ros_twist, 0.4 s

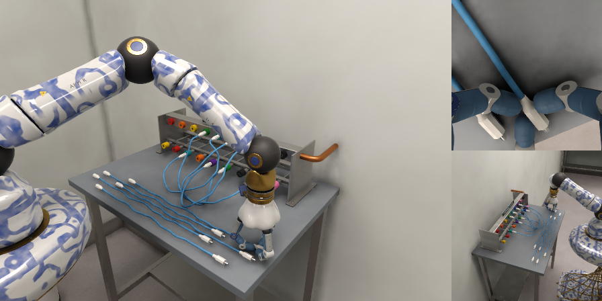R 439 -349 -1, 0 0 -100, 48 -88 0, 12, tips 0 -13 131, 14 7 132, -12 5 131. Base. Camera -45 -648 511, 71 58 -41, 63 -78 0

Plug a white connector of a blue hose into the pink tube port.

twist: {linear: {x: 0.009, y: 0.005, z: 0.062}, angular: {x: -0.02, y: -0.03, z: 0.14}}
gripper: {position: 0.000}
thumb: {thumb_x: 0.000, thumb_y: 0.003, thumb_z: -0.001}
index: {index_x: -0.005, index_y: -0.003, index_z: -0.003}
middle: {middle_x: 0.004, middle_y: -0.002, middle_z: -0.001}
cmd_vel: {linear: {x: 0.000, y: 0.000}, angular: {z: 0.000}}
